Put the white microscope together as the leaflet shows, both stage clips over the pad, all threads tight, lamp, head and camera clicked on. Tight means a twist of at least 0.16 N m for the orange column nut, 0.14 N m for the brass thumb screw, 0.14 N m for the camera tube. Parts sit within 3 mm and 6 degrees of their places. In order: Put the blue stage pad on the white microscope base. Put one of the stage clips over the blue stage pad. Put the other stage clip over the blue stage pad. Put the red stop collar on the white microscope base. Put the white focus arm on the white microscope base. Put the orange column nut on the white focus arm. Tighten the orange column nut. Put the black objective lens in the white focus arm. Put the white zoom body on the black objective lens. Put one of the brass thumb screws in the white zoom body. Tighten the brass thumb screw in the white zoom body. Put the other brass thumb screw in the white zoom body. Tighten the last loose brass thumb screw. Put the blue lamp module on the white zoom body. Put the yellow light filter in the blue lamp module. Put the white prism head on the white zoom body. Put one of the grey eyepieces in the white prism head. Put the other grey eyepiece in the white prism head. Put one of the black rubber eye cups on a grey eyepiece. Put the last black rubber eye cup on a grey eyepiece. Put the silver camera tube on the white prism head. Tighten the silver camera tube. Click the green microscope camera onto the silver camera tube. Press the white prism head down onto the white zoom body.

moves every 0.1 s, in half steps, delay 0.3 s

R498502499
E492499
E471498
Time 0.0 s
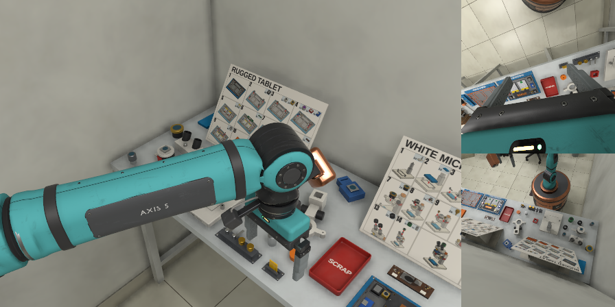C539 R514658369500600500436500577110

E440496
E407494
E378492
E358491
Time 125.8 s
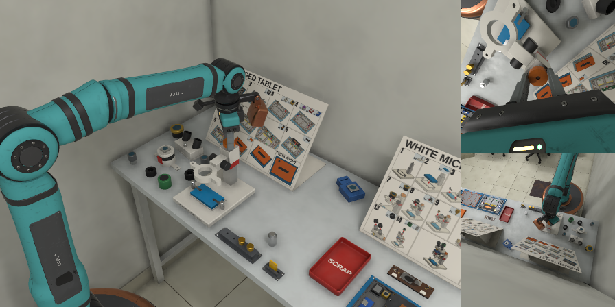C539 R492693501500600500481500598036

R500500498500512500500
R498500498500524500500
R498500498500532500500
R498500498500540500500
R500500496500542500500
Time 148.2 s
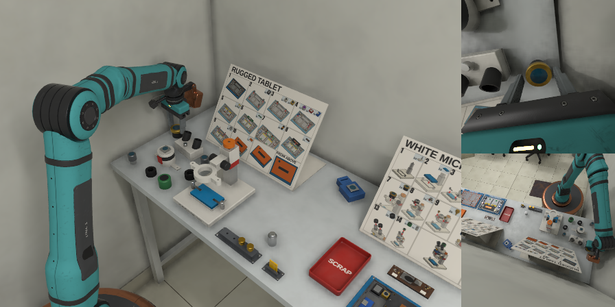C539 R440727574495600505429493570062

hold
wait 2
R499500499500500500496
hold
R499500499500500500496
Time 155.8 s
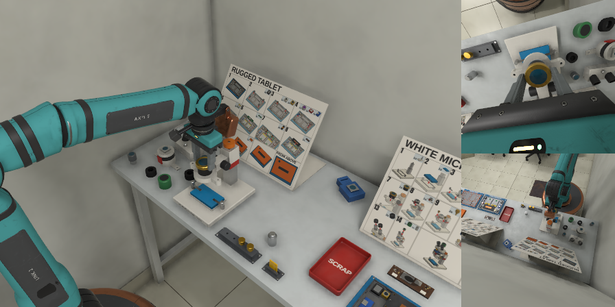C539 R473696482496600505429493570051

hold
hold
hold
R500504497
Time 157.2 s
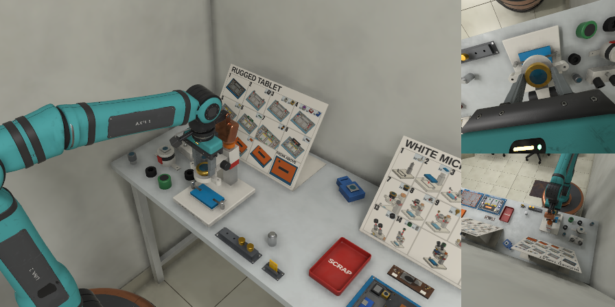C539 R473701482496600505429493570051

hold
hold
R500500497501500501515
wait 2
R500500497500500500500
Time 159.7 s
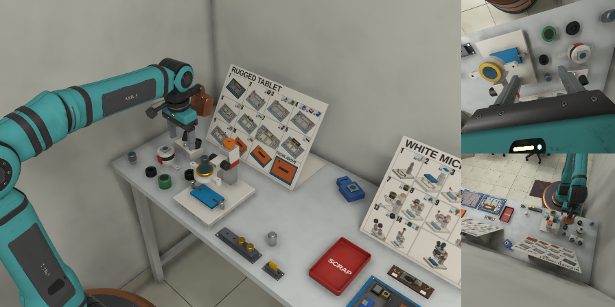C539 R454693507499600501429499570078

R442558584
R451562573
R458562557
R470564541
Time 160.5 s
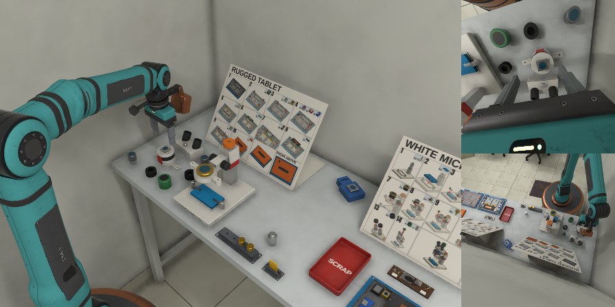C539 R435710533501600500428501570078

R499570499
R499550499
R500534497
R500518497
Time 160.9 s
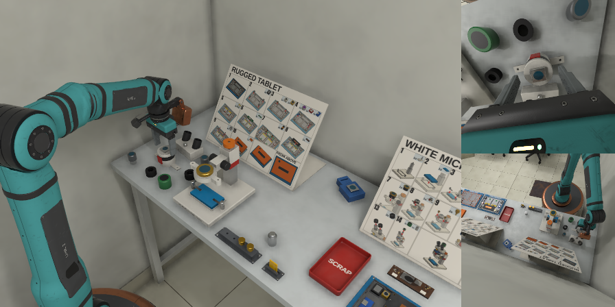C539 R435724534500600500428500570078

R500510497
hold
hold
R500500497
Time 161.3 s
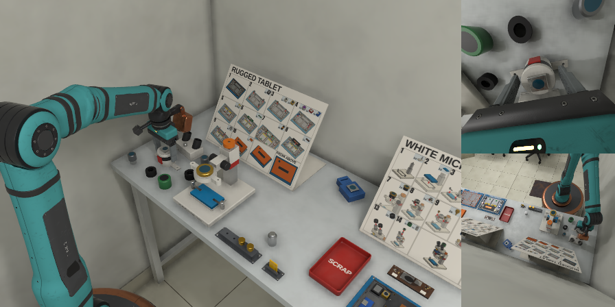C539 R435728534500600500428500570078

R500500497
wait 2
R499498499500500500496
hold
R499498499500500500496
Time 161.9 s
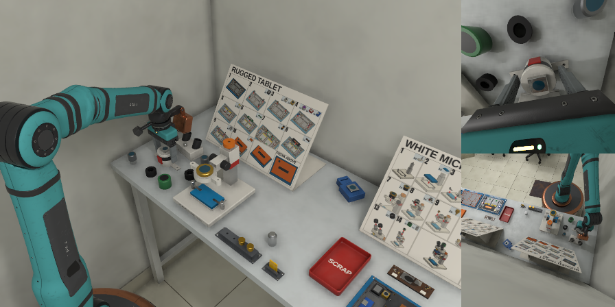C539 R435729534500600500428500570078

hold
R499500499500500500496
hold
hold
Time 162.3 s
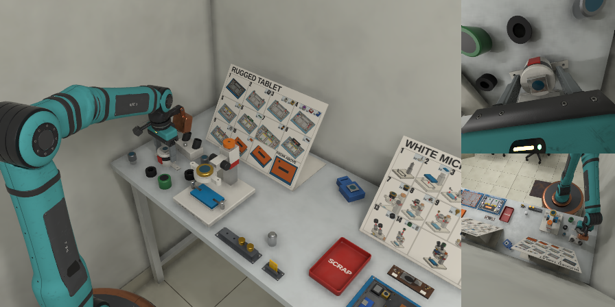C539 R435729534500600500428500570070

hold
R500498497500500500493
hold
R500498497500500500493
hold
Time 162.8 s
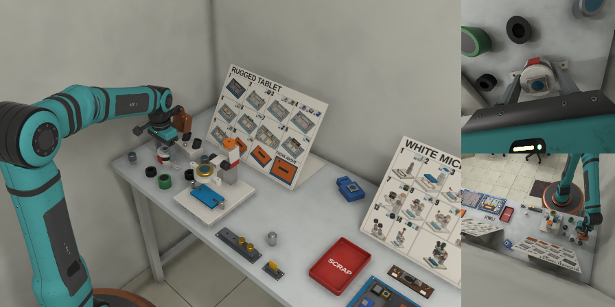C539 R434729534500600500428500570066

hold
R500498497500500500504
hold
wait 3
R500482497
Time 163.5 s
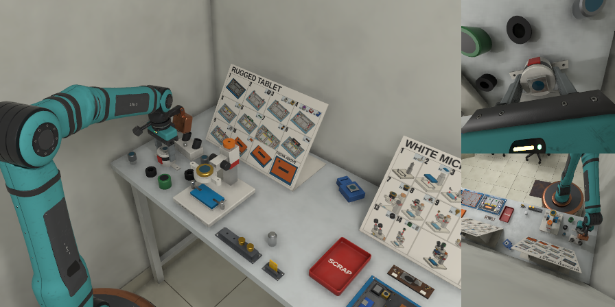C539 R434729534500600500428500570060

R500462497
R503434497
R503412494
R509392486
R516384473
R529386455
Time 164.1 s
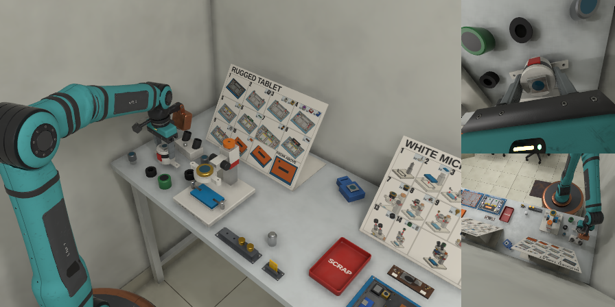C539 R435723534500600500428500570060

R539398440
R546406424
R550412417
R552418413
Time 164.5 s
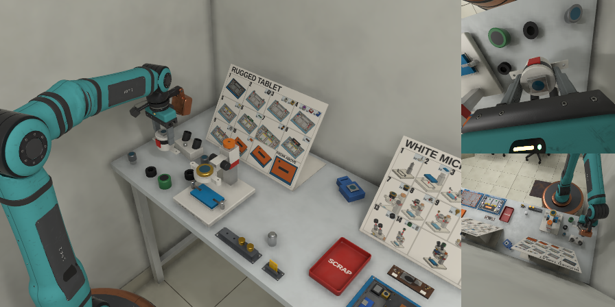C539 R438705530500600500428500570060

R556428412
R563444410
R569460407
R575478405
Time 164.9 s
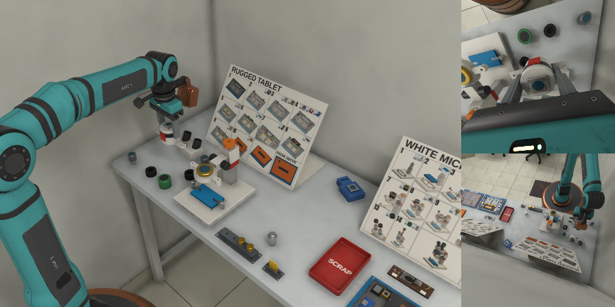C539 R446691517500600500428500570060

R577490402
R576496403
R572498410
R562500420
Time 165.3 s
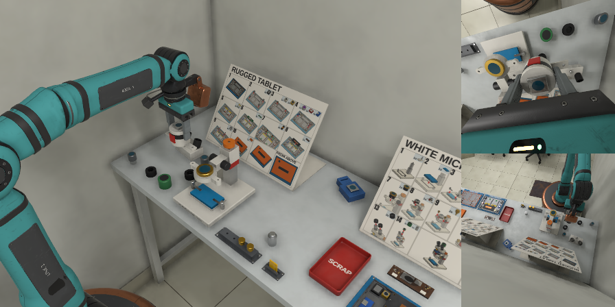C539 R457685502500600500428500570060

R552502433
R539514448501500499500
R530526465
R519530479
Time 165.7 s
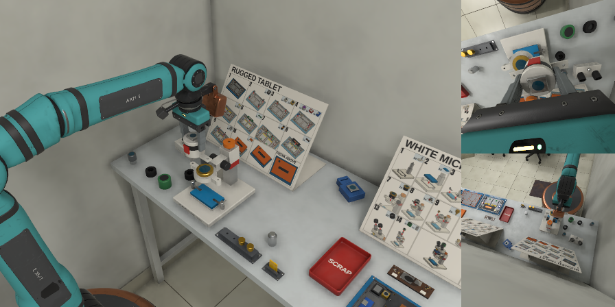C539 R468684488500600500428500570060

R509528489
R503518494
hold
hold
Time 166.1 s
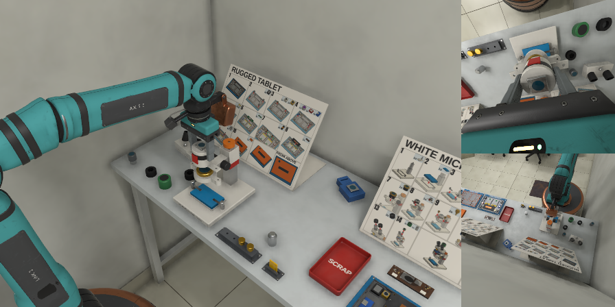C539 R473689482500600501429500570060

hold
R500498497
hold
hold
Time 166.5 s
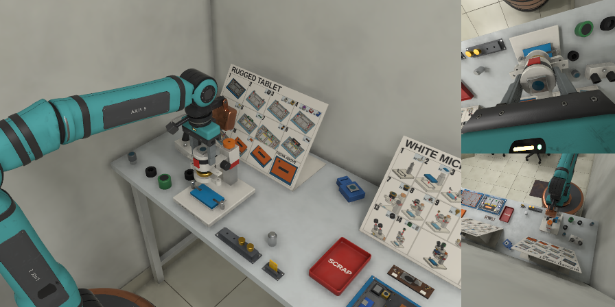C539 R473691482500600501429500570060

R500498497
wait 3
R500500497
R500502497
R500506497
R500508497
R499510496
R499508496
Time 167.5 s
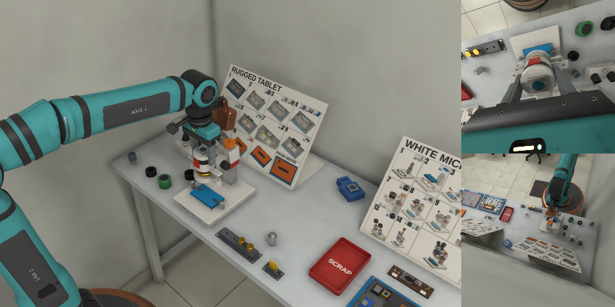C539 R474691482500600501429500570060

R500506497
hold
hold
R500498497
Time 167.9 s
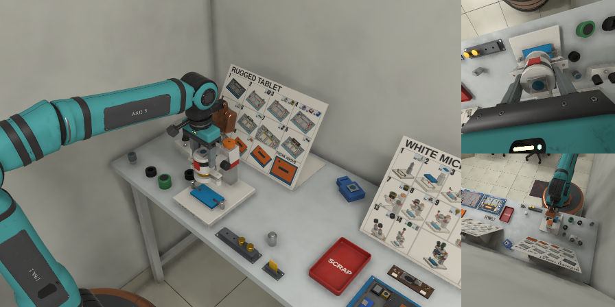C539 R473693482500600501429500570060

hold
hold
hold
hold
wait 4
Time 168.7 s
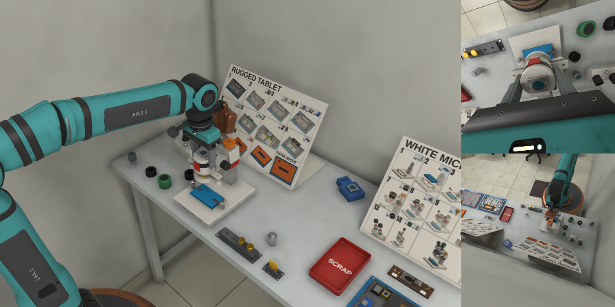C539 R473694482500600501429500570060

R500498497
R500500497
R500502497
R500504497
R500504497
R500504497
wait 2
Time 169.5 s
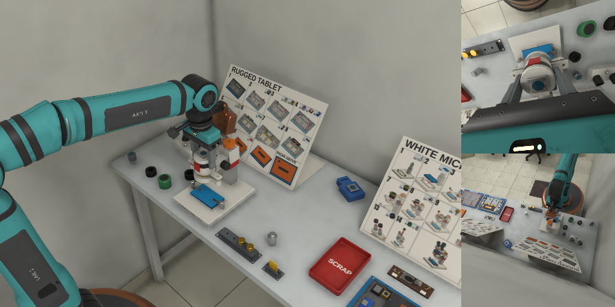C539 R473694482500600501429500570060

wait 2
R500498497
R500500497
R500502497
R499504499
R499504499
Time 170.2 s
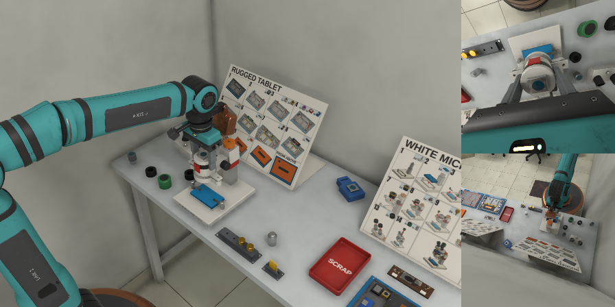C539 R474695482500600501429500570060

R500504497
hold
hold
hold
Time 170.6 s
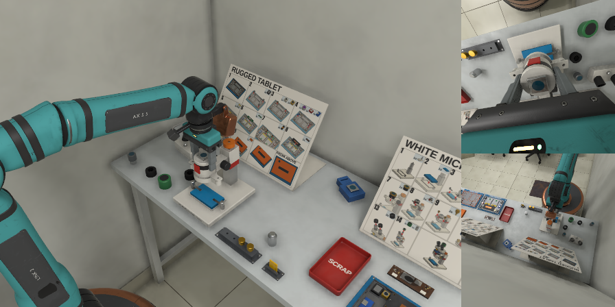C539 R473696482500600501429500570060

hold
hold
R500502497500498500516
hold
R499500499
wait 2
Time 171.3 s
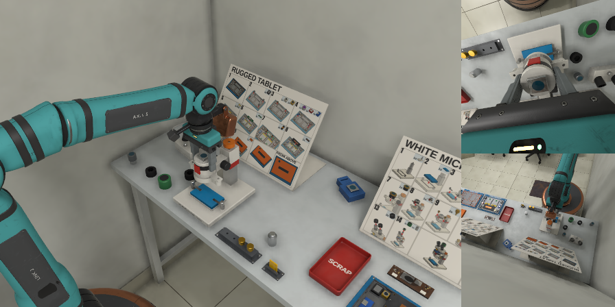C539 R474696482501600501428500569060

hold
hold
hold
hold
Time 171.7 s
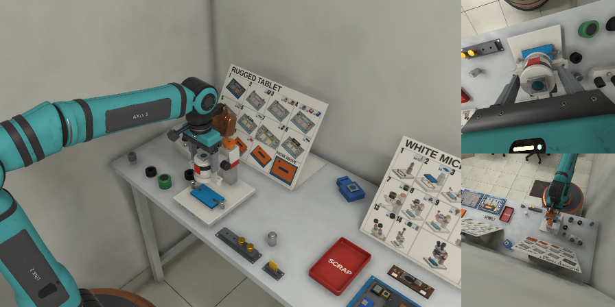C539 R473697482501600500428500569076

hold
R500484497
R499466496
R499446496
R499436493500500500493
R504440487500494500500
R510452479499488501500
